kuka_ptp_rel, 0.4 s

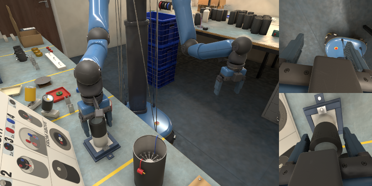R joints 2 48 48 0 -95 150, 696 -236 100, 1 0 -100, -47 88 -1, 77. L joints 19 21 94 0 -115 -19, 523 365 94, 0 0 -100, 0 -100 0, 94. Torso joints 658. Base. Camera 1173 -142 560, -82 10 -56, 13 99 -1

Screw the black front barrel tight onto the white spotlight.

R: PTP_REL {A1 0.00, A2 0.30, A3 7.12, A4 0.00, A5 -7.42, A6 -0.16}
R: GRIP(93.5)
L: PTP_REL {A1 0.03, A2 -0.06, A3 0.12, A4 0.01, A5 -0.04, A6 -0.02}
